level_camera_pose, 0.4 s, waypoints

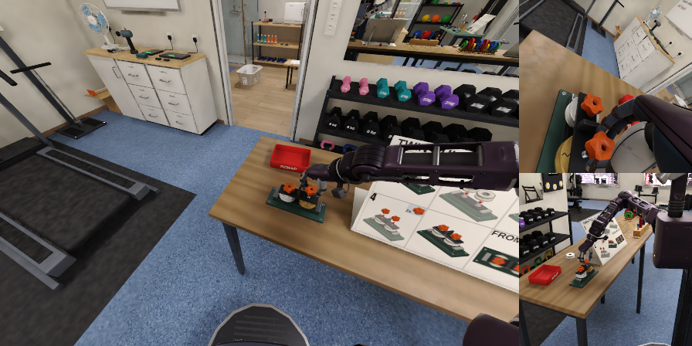R 159 427 331, 0 100 0, -65 0 76, 28, tips 13 19 104, 20 59 105, 5 60 105, -8 34 48, -18 35 43. Base. Camera 525, 0 73 69, 100 0 0
R540607333500600500435500576028t500500500i500500500m500500500r500500500l500500500 B500500500

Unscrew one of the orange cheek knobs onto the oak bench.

R543605339500600500458500591013t503515496i499493498m500494498r500501499l500501499
